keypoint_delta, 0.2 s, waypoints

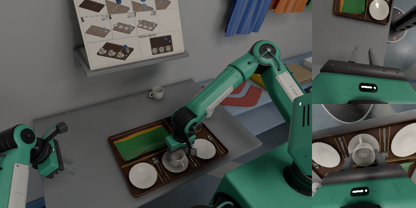R 138 716 510, 0 100 0, -88 -1 -47, 62. L -229 618 381, 43 87 24, 47 1 -88, 30. Base. Camera 774, 5 65 75, 100 -8 0

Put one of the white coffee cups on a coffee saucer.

R500503501497500497505500502 L500500501498500503502500495 B500500500
